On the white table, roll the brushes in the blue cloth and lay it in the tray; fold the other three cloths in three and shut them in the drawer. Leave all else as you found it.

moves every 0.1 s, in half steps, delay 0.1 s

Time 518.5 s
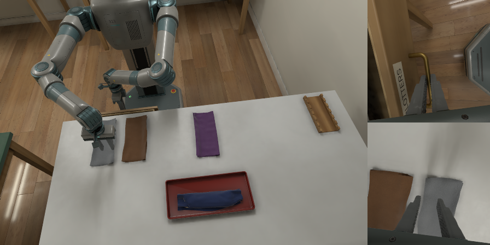C559 R398746365491600499401491490038e342679425 L392794449503597476488525596010e465699440

L492500562
L492500562508502502500
L492500562e485512502
L492500560508502502500e485508502
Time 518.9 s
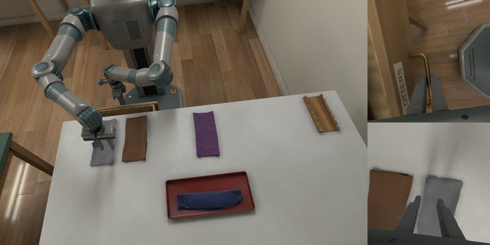C559 R398746365491600499401491490038e342679425 L391794458503598478488522597010e463701441

L492500560
L491500556508500500500
L492500554
L493500548506500500500
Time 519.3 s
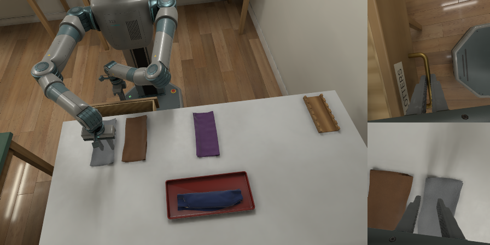C559 R398746365491600499401491490038e342679425 L390794466502598481488519597010e459702441

L493500542506502502500
L494500536
L494500531
hold
